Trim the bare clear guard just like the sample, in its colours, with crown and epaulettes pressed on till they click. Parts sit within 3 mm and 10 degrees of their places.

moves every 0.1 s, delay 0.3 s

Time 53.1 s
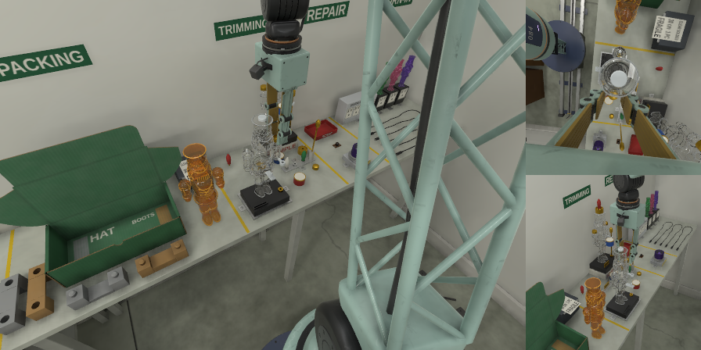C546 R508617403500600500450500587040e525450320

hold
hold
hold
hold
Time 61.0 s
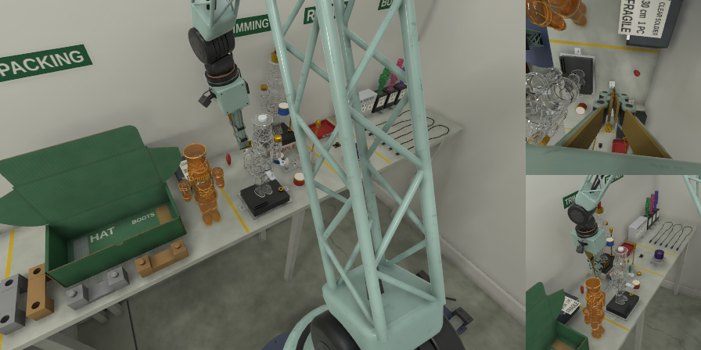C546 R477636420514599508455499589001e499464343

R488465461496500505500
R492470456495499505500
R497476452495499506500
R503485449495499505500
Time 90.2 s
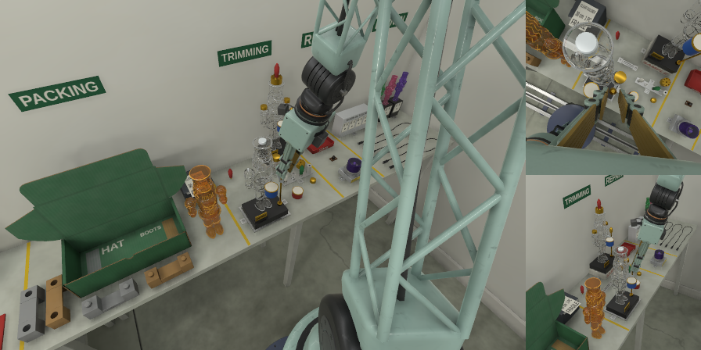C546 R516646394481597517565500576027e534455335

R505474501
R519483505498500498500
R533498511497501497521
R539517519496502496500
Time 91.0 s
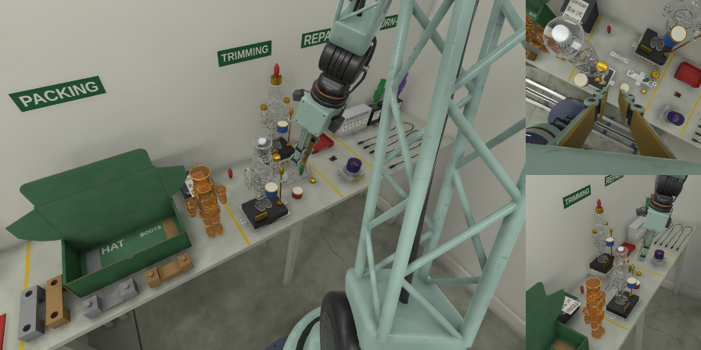C546 R529641400484598513566501575033e538453330

R523541533497504494500
R521541533498504494500
R519542532498504494500
R517542531498504495500
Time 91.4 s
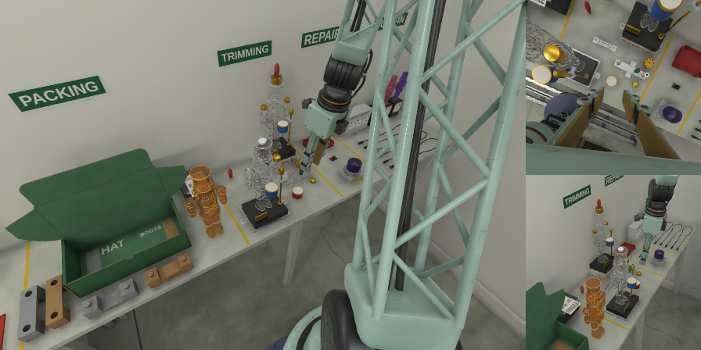C546 R541656412491599506570502572048e543465351

R515542528498504496500
R512539522499503496500
R508535515
R503525507501501498500
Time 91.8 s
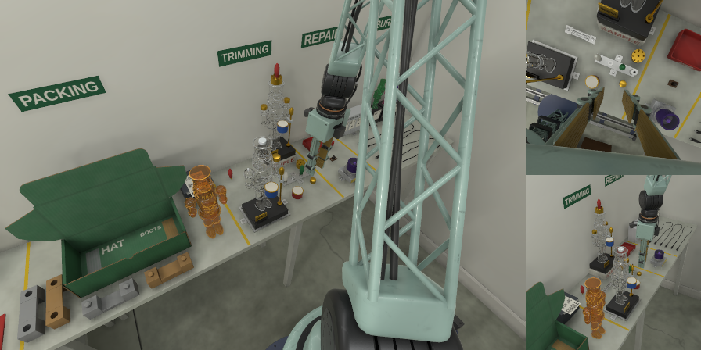C546 R549673425496600501574502567048e546480372

R501516503
R500507501
R500503500
hold
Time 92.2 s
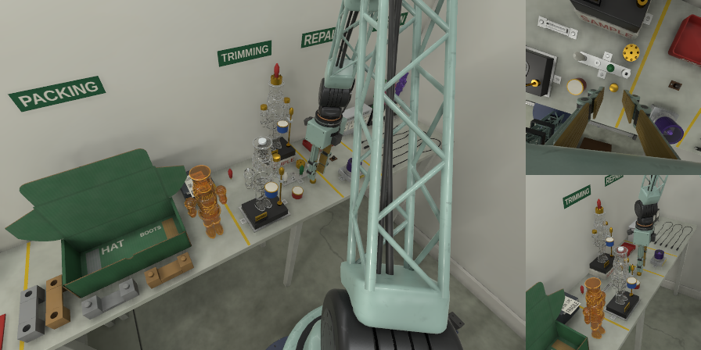C546 R552686431499600499576502565048e548493384

hold
R500505500
R499510500
R499515500
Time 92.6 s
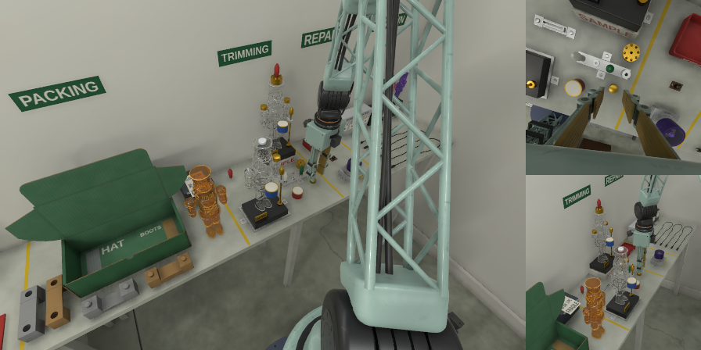C546 R552687431500600500576500566048e548494385

R500515500
R500515500
R500512500
R500506500
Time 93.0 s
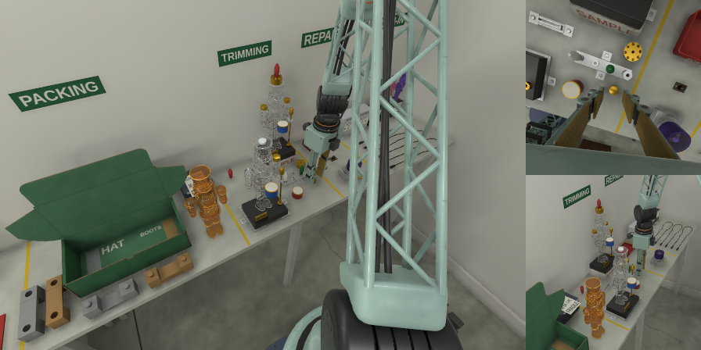C546 R552692431500600500576500566048e548498389

hold
hold
R500500500500500500460
R500500500500500500460
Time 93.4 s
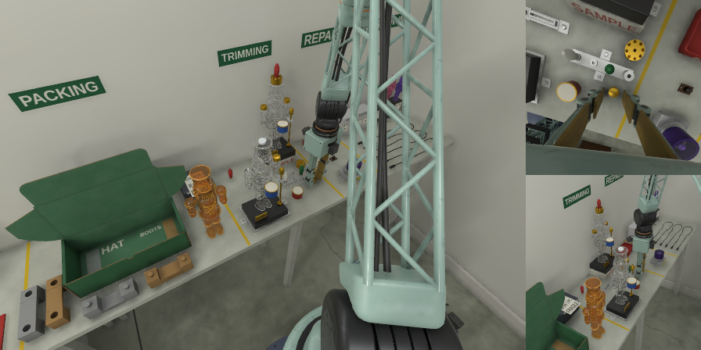C546 R552695431500600500576500566048e548500390

R500500500500500500460
R500500500500500500460
hold
hold
hold
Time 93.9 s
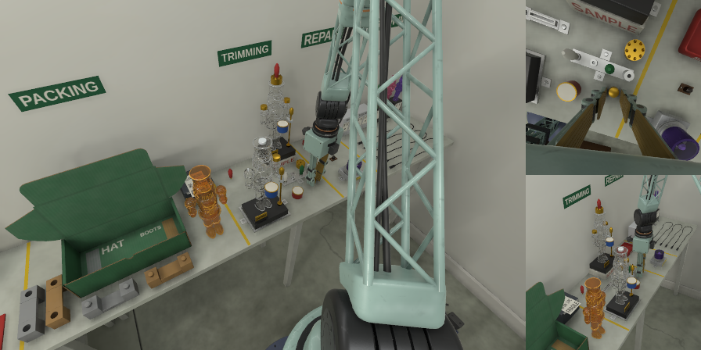C546 R552695431500600500576500566026e548500391

hold
R500495500
R500488499
R498478495500501500500
R496470490500503500500
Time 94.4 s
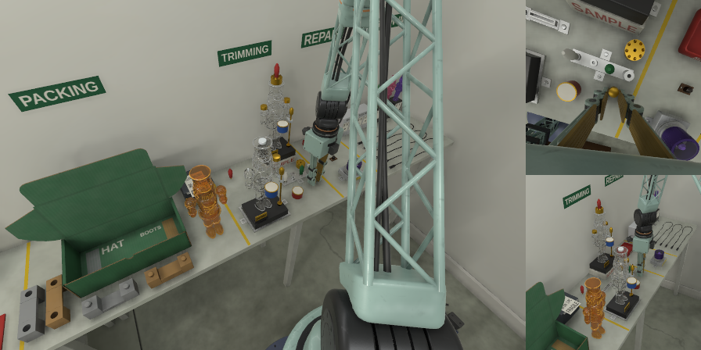C546 R552695431500600500576500566025e548500390

R492464479500507500500
R489462469501510501500
R486462462501512501500
R485463460500513502500
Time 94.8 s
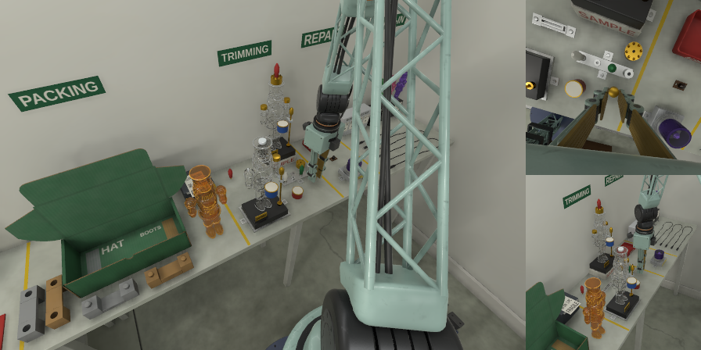C546 R550685428500600501578500563025e546489381

R483465460499513502500
R482465460499514502500
R479466460499515501500
R477466461499515501500
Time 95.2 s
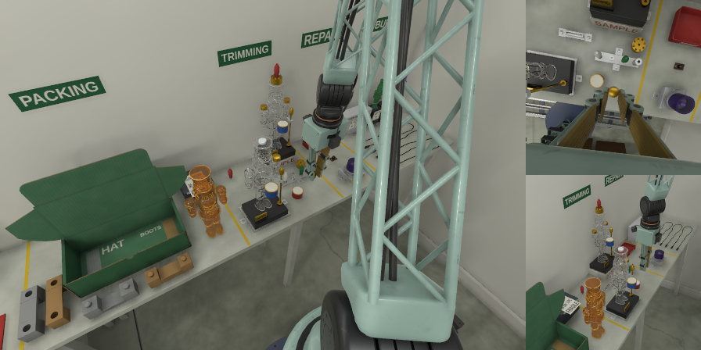C546 R545671414499600505586498550025e543477368

R474467462499515501500
R472467464499516502500
R468468467499517502500
R465469470499518502500
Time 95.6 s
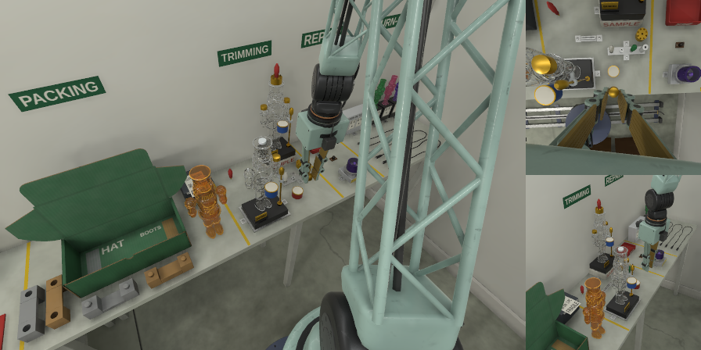C546 R537656398499600507595498531025e537462348

R461471474498519501500
R460473479498519501500
R459476484498519502500
R459478489498519503500
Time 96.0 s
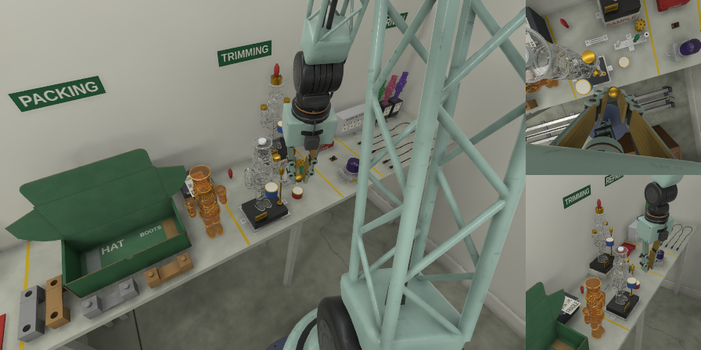C546 R522641382501600509600499502025e527450321

R460481495498519503500
R462483500497519502500
R466485506497520503500
R470486510498520503500
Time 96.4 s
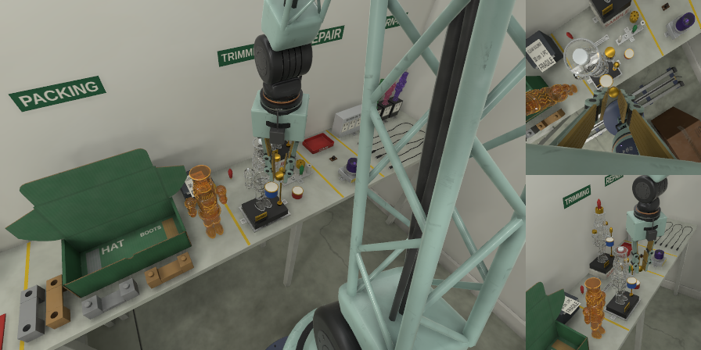C546 R505631376503600508597499474025e520446309

R475488514498519503500
R479489516498519503500
R485492519498519503500
R489494520499518503500
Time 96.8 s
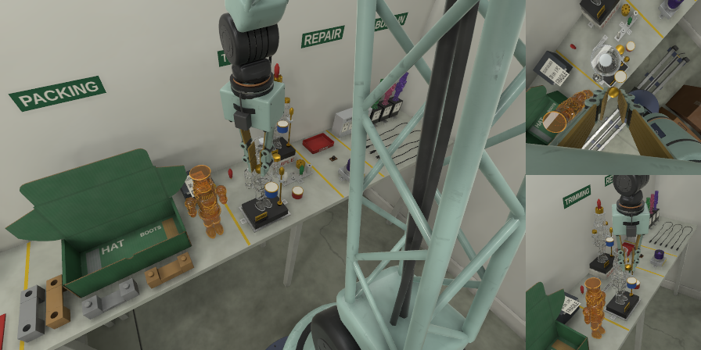C546 R493625378504600505587499451025e517446308

R492499519499516502500
R495505515499513502500
R498510510500508501500
R500510505501504501500
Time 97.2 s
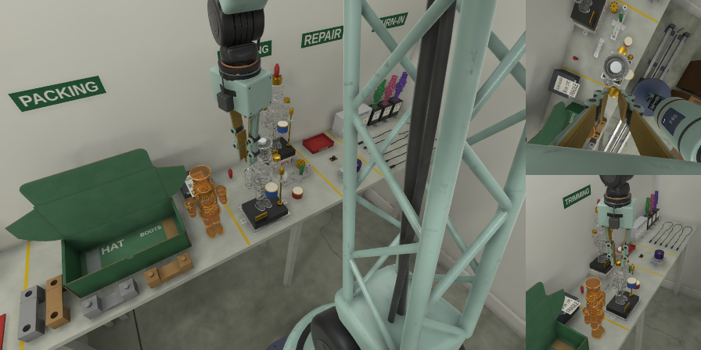C546 R486621385501600501570500429025e515448312

R500506501
hold
hold
hold
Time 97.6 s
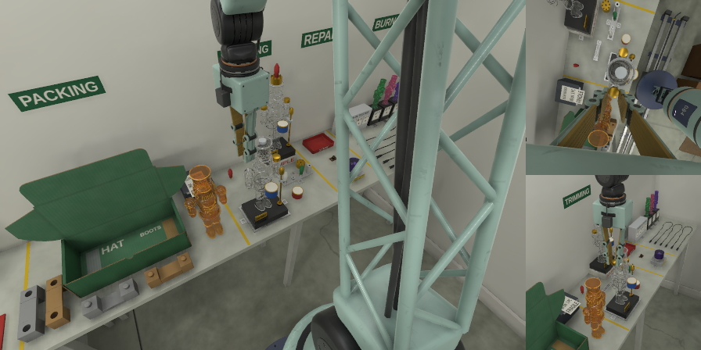C546 R485624390500600499560500420025e514450319

R500505500
R500509500
R499514500
R500515499
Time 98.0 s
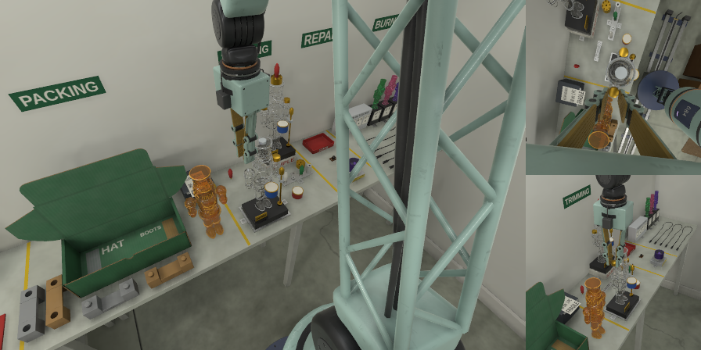C546 R485624389500600500560500420025e514450318

R500514500
R500511500
R500510500
R500509500
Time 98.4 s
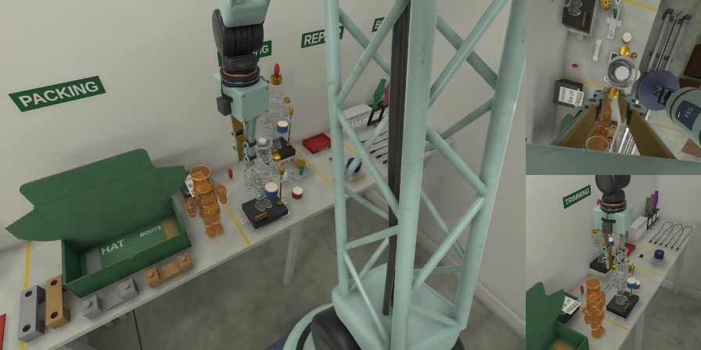C546 R485630389500600500560500420025e512452322

R500508500
R500507500
hold
hold
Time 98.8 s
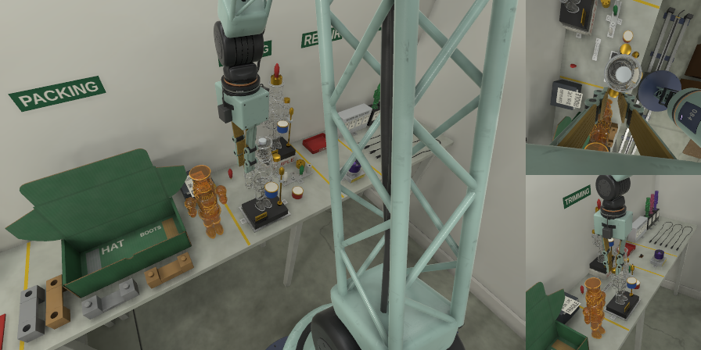C546 R485634389500600500560500420025e511453326

hold
hold
hold
R500503500
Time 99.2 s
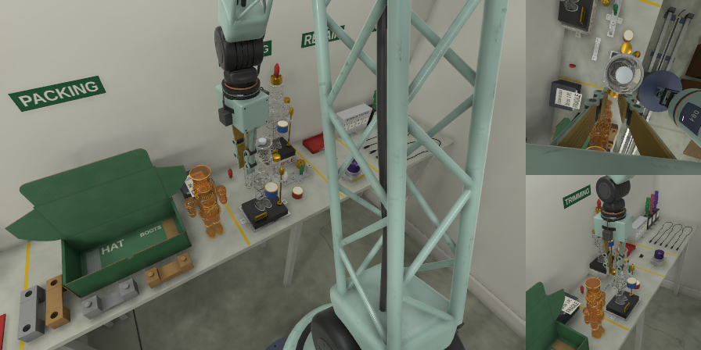C546 R485636389500600500560500420025e510454328

R500505500
R500507500
R500508500
R500511500
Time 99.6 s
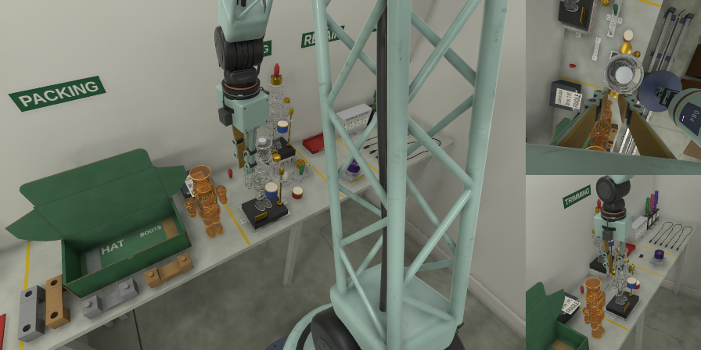C546 R485637389500600500560500420025e510454328

R500514500
R500517500
R500517500
hold
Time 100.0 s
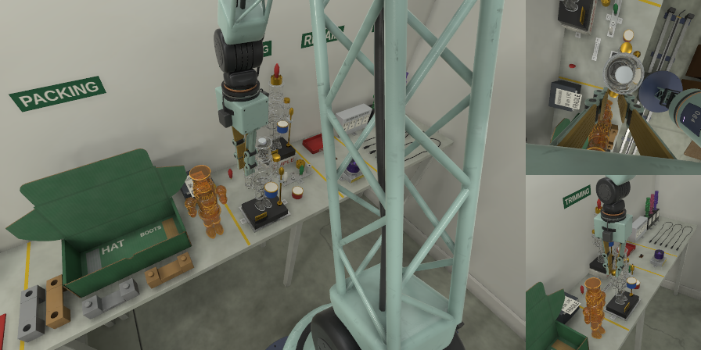C546 R484637390500600500560500420025e509455329

hold
R500510500
hold
hold
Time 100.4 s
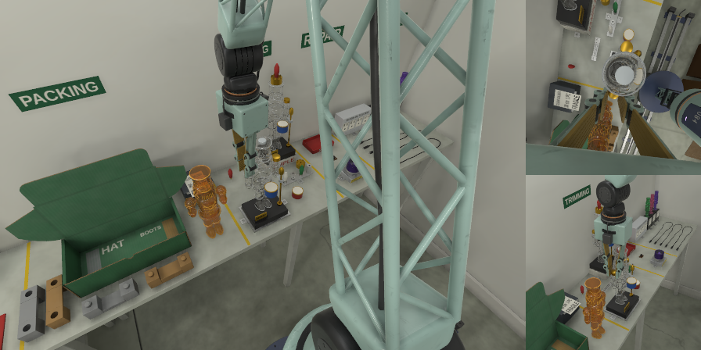C546 R485639390500600501560500420025e509456330

R500507500
R500503500
R500500500
R500497500
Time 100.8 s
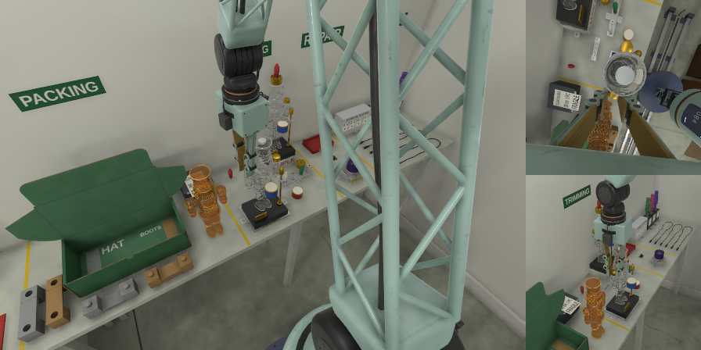C546 R485639390500600500560500420024e509456330

R500496500
hold
hold
hold
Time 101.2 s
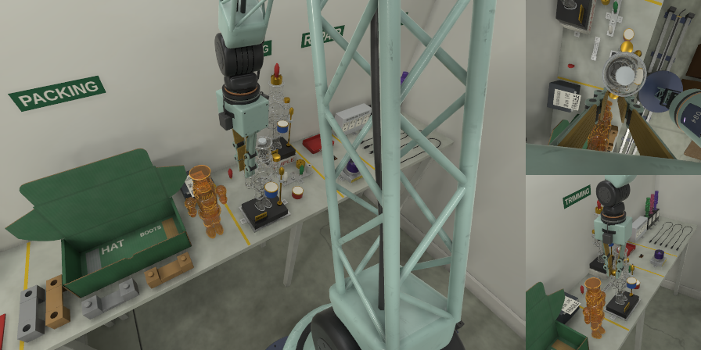C546 R485639389500600500560500420024e509455330

R500500500
R500502500500500500511
hold
hold
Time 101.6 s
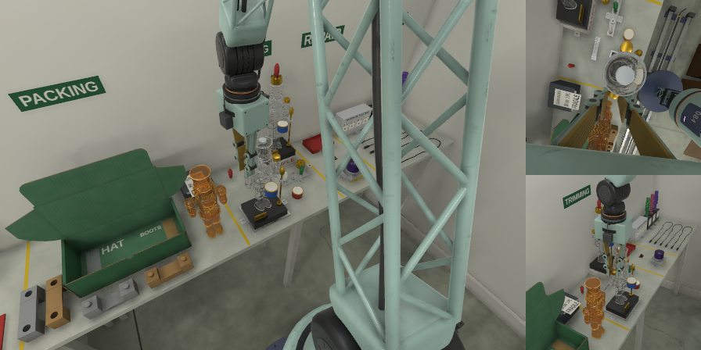C546 R485639389500600500560500420024e509455330

hold
hold
hold
hold
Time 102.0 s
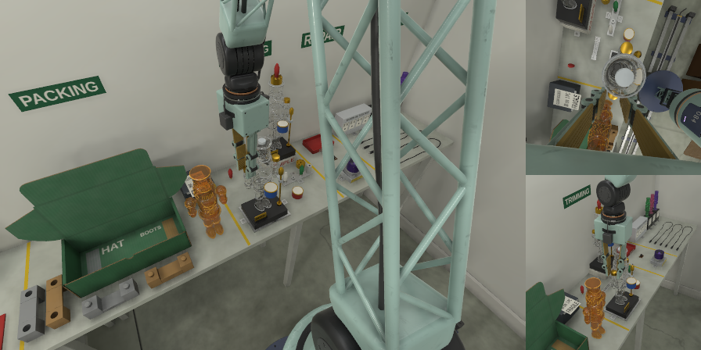C546 R485639389499600500560500420036e509455330

R500497500
R500493500
R500487500
R500483500
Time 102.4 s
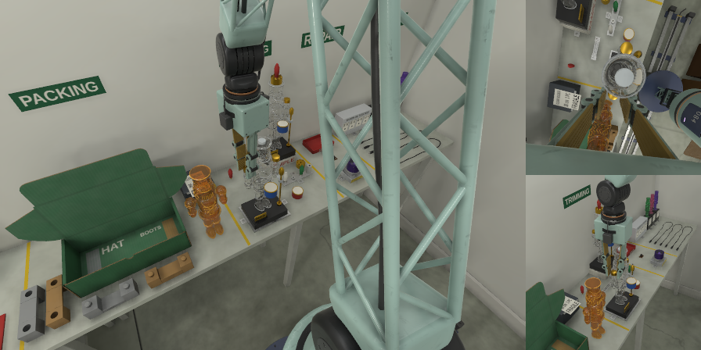C546 R485639389499600500560500420036e509456330

R500485499
R500490500
hold
hold
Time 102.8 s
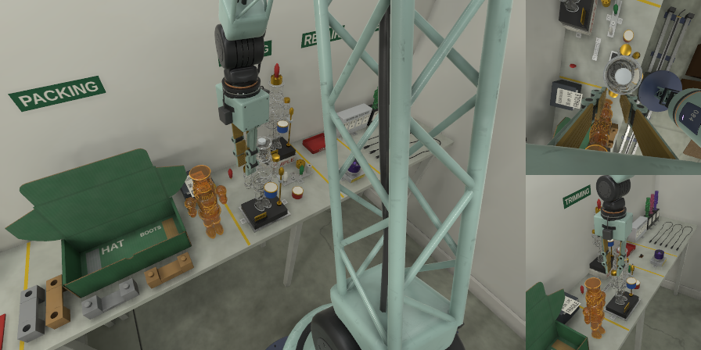C546 R485634389499600500560500420036e511453326

hold
R500500500500500500464
hold
hold
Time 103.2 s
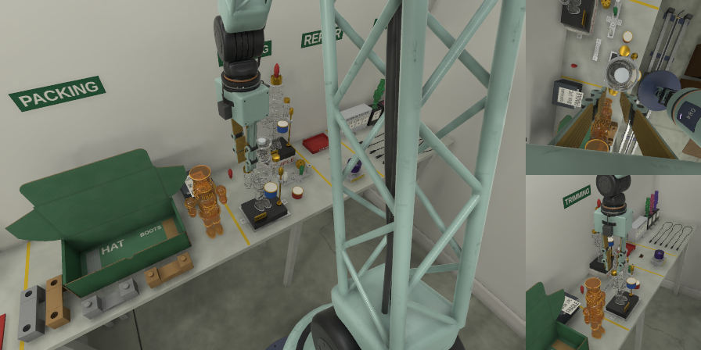C546 R485632389499600500560500420036e511452324

hold
hold
hold
R500502500
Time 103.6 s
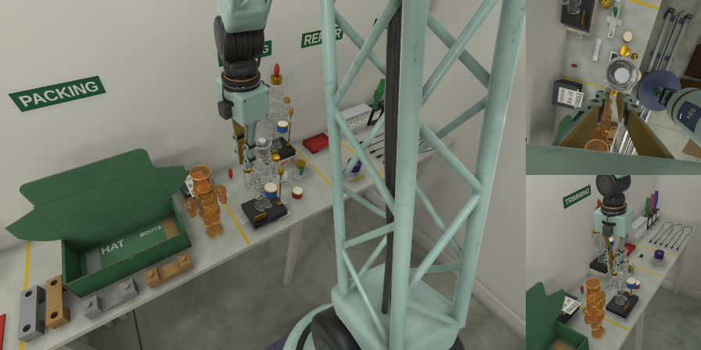C546 R485632389499600500560500420010e512452324

R500505500
R500508500
R500509500
R500510500
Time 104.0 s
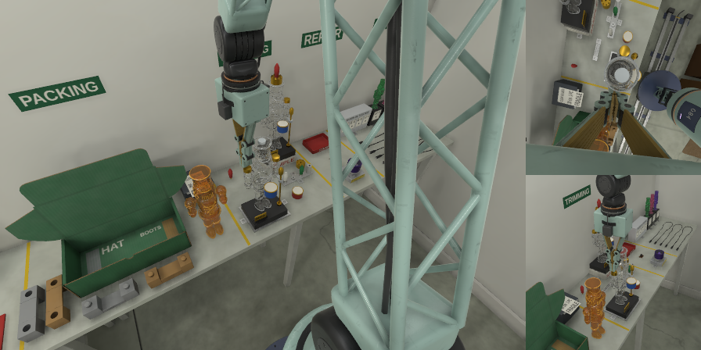C546 R485632389499600500560500420000e511453324

R500511500
R500512500
R500515500
R500517500
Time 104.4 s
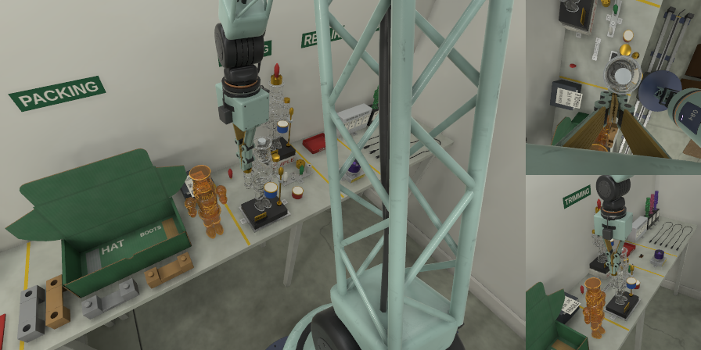C546 R485635390500600500560500420000e510454327

hold
hold
R500512500
R500506500
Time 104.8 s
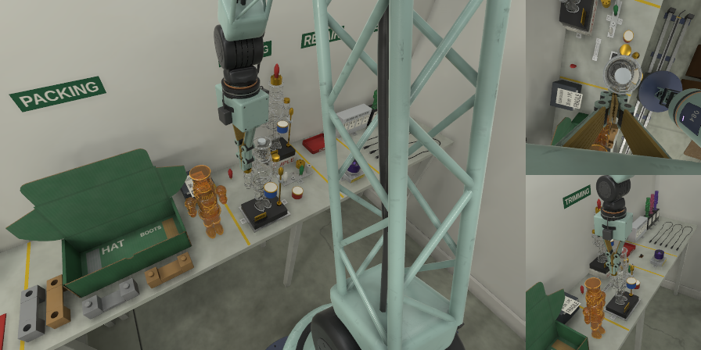C546 R484635390500600501560501420000e510454327

R500493500
R500478499500500500540
R499460495500496499540
R497452492501492499540
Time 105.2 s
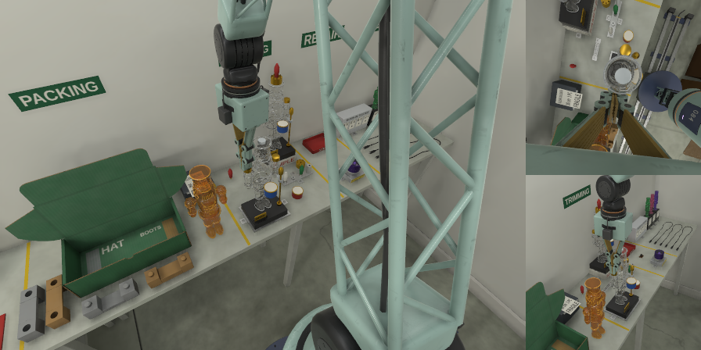C546 R485635389500600500560500420000e510454327

R498457492501487499540
R501464493500483499540
R504472501500481499530
R509478508500480499500
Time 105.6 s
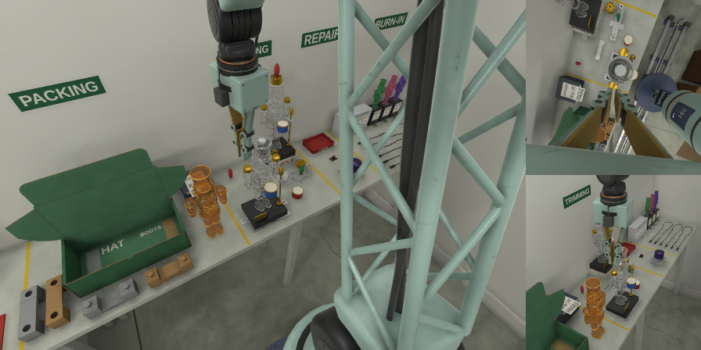C546 R484619387500600502566501425015e514449314

R514484517499480499500
R519489524499481499500
R522495530500481500500
R525500531500481500500
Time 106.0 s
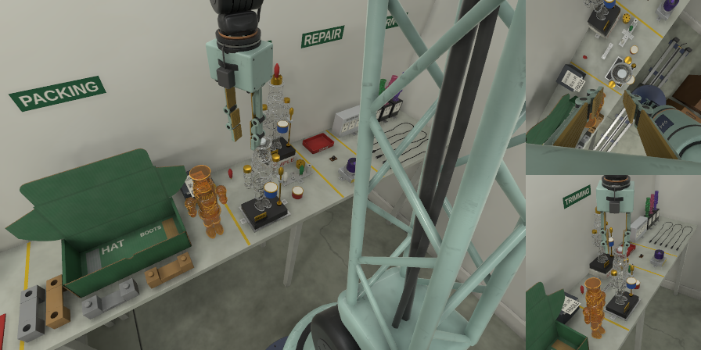C546 R488607390501600502586501449052e520445305

R526505534500482499500
R526509536501482499500
R527515535501481499500
R528520534501481499500
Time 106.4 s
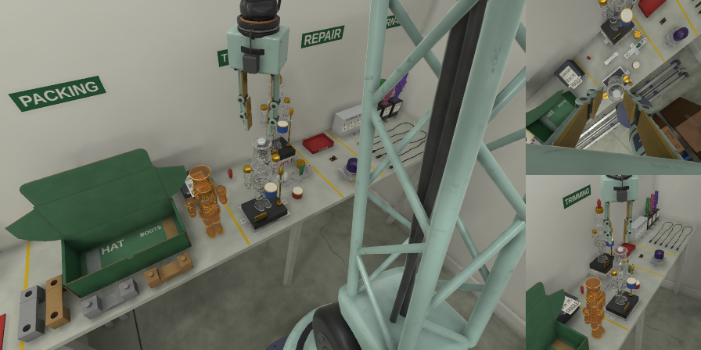C546 R496606401499600501596501472052e522446310

R528526535502481498500
R528530534502482498500
R527533533502482499500
R526537531502482499500
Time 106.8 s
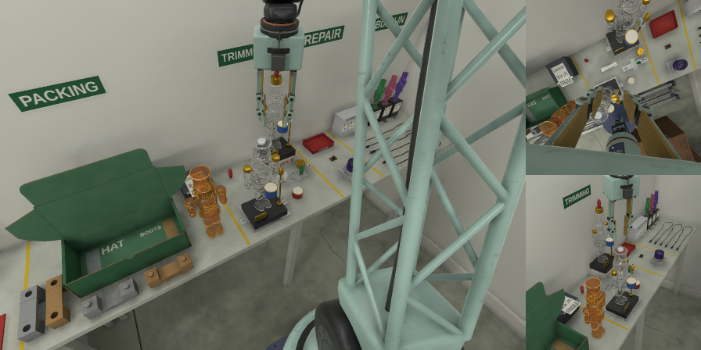C546 R508612415498600500600502499052e524451324

R525540529502483499500
R523543527502484499500
R522545526502484499500
R521545525502485498500
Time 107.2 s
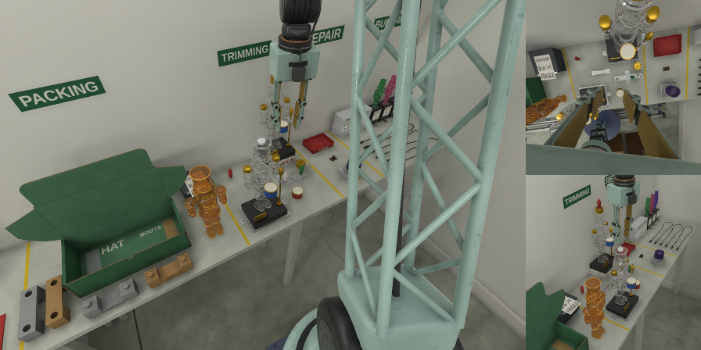C546 R520629430498600500596502529052e529462347

R519546525502485498500
R518547524502486499500
R517547523502487499500
R516548522502487499500
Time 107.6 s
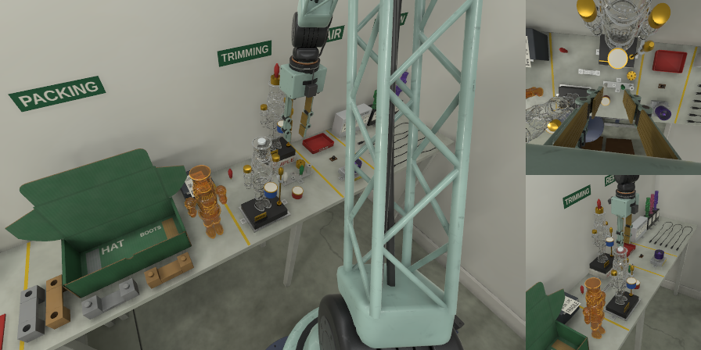C546 R528645440499600499588502547052e532471360

R515548521501487499500
R514547520501489499500
R510542516502491499500
R507535511502494499500
